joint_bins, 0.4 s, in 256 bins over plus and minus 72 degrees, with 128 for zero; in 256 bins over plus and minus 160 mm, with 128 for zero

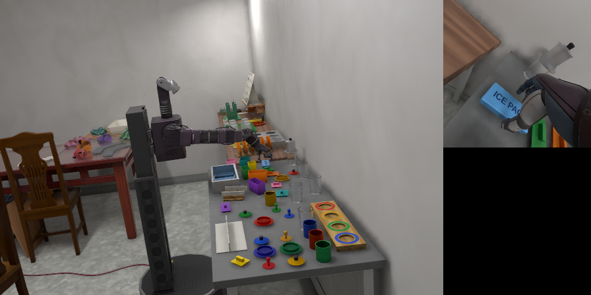R joints 78 -16 -98 45 48 -70 82, 597 154 35, -1 0 -100, 98 -18 0, 38, tips 13 4 105, 13 74 105, 5 36 62, -8 34 56, -18 33 50. Torso joints 622. Base. Camera 106 -2100 752, 10 96 -25, 98 -13 -11

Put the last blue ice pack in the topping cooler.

125 127 129 125 125 130 127 91 128 131 128 128 123 128 128 128 128 128 128 128 128 128 128 127 128 128 128
